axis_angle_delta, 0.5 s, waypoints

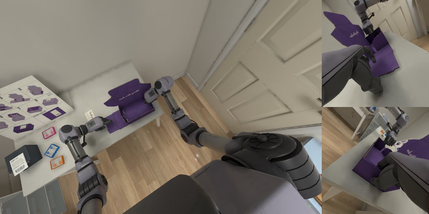R 489 -107 838, 12 10 -99, 2 99 10, 3, tips 15 39 123, 21 57 125, 5 58 125, -12 43 56, -28 40 51. L 505 235 814, 4 -30 -95, -11 95 -31, 27, tips 15 -18 108, 24 -75 110, 5 -44 74, -11 -40 66, -27 -38 60. Base. Camera 205 -27 1583, 27 -16 -95, -52 -86 0

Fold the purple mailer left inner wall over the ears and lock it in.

right position: -0.4 0.0 -0.5; rotation: 0.76 0.61 -0.20 1.3; gripper: 0.0; thumb: 0.6 2.9 -1.5; index: -0.1 -1.8 -0.8; middle: 0.0 -1.4 -0.7; ring: 0.0 0.0 0.0; little: 0.0 0.0 0.0
left position: -0.1 -0.1 -0.7; rotation: -0.96 -0.28 -0.01 0.8; gripper: 2.7; thumb: 0.0 0.0 0.0; index: 0.0 0.0 0.0; middle: 0.0 0.0 0.1; ring: 0.0 0.0 0.1; little: 0.0 0.0 0.0
base: 0.0 0.0 0.0
